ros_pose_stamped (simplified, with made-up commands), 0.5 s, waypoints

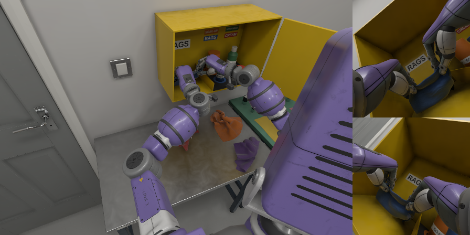R 715 -166 377, 63 34 -70, 62 32 72, 0, tips 17 41 125, 21 55 127, 5 54 124, -12 48 122. L 714 -72 378, 85 0 -53, -53 0 -85, 0, tips 16 -38 126, 22 -52 126, 2 -49 126, -13 -46 122. Base. Camera 62 223 824, 65 -28 -70, -38 -93 2
right_pose: {position: {x: 0.7146, y: -0.1657, z: 0.3770}, orientation: {x: 0.477, y: 0.788, z: 0.337, w: 0.195}}
right_gripper: {position: 0.0000}
right_thumb: {thumb_x: 0.0168, thumb_y: 0.0405, thumb_z: 0.1251}
right_index: {index_x: 0.0212, index_y: 0.0554, index_z: 0.1270}
right_middle: {middle_x: 0.0049, middle_y: 0.0535, middle_z: 0.1239}
right_ring: {ring_x: -0.0124, ring_y: 0.0479, ring_z: 0.1221}
left_pose: {position: {x: 0.7137, y: -0.0716, z: 0.3777}, orientation: {x: -0.617, y: 0.620, z: -0.344, w: 0.342}}
left_gripper: {position: 0.0000}
left_thumb: {thumb_x: 0.0156, thumb_y: -0.0382, thumb_z: 0.1256}
left_index: {index_x: 0.0218, index_y: -0.0519, index_z: 0.1261}
left_middle: {middle_x: 0.0018, middle_y: -0.0495, middle_z: 0.1257}
left_ring: {ring_x: -0.0128, ring_y: -0.0464, ring_z: 0.1221}
base: {forward: 0.0000, left: 0.0000, turn_left: 0.000}

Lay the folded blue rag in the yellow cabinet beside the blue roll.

right_pose: {position: {x: 0.6869, y: -0.1665, z: 0.3490}, orientation: {x: 0.488, y: 0.794, z: 0.319, w: 0.169}}
right_thumb: {thumb_x: 0.0212, thumb_y: 0.0818, thumb_z: 0.1010}
right_index: {index_x: 0.0186, index_y: 0.0262, index_z: 0.1130}
right_middle: {middle_x: 0.0051, middle_y: 0.0447, middle_z: 0.1199}
right_ring: {ring_x: -0.0122, ring_y: 0.0469, ring_z: 0.1217}
left_pose: {position: {x: 0.6867, y: -0.0709, z: 0.3491}, orientation: {x: -0.629, y: 0.630, z: -0.323, w: 0.322}}
left_gripper: {position: 0.0001}
left_thumb: {thumb_x: 0.0212, thumb_y: -0.0828, thumb_z: 0.1006}
left_index: {index_x: 0.0187, index_y: -0.0265, index_z: 0.1131}
left_middle: {middle_x: 0.0057, middle_y: -0.0367, middle_z: 0.1185}
base: {forward: 0.0001, left: 0.0001, turn_left: 0.000}
